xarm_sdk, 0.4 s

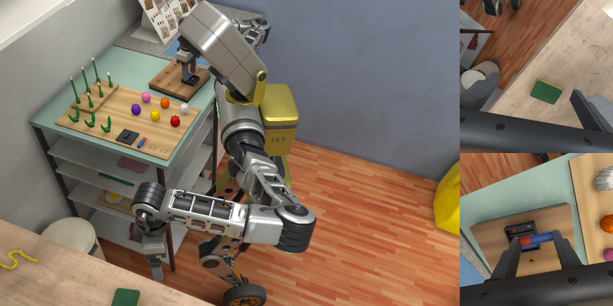R 187 -429 96, 0 1 -100, 55 84 1, 49. L 291 431 209, 0 0 -100, 0 100 0, 110. Base. Camera 211 889 1056, -11 -67 -74, -99 11 5
right.set_servo_cartesian([187.0, -429.2, 95.9, 179.6, 0.0, 146.9])
right.set_gripper_position(377)
left.set_servo_cartesian([290.8, 430.6, 209.1, 180.0, 0.1, -179.9])
left.set_gripper_position(850)
base.move(0.0, 0.0, 0.0)

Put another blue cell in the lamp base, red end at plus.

right.set_servo_cartesian([167.0, -451.3, 93.6, 179.8, 0.0, 146.8])
right.set_gripper_position(300)
left.set_servo_cartesian([290.8, 430.8, 209.4, 179.9, 0.1, -179.9])
